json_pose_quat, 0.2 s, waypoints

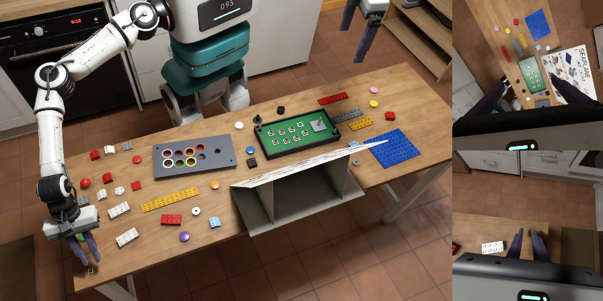R 472 -703 69, 40 -12 -91, -29 -96 0, 23. L 480 199 413, 0 0 -100, 86 -50 0, 128. Base. Camera 928 -543 1046, -46 31 -83, 57 82 -1
{"right": {"position": [0.472, -0.703, 0.069], "rotation": [0.030, 0.966, -0.142, 0.212], "gripper": 0.023}, "left": {"position": [0.480, 0.199, 0.413], "rotation": [0.000, -0.867, -0.498, 0.000], "gripper": 0.128}, "base": [0.000, 0.000, 0.000]}

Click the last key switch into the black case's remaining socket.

{"right": {"position": [0.472, -0.724, 0.058], "rotation": [0.034, 0.966, -0.143, 0.213]}}
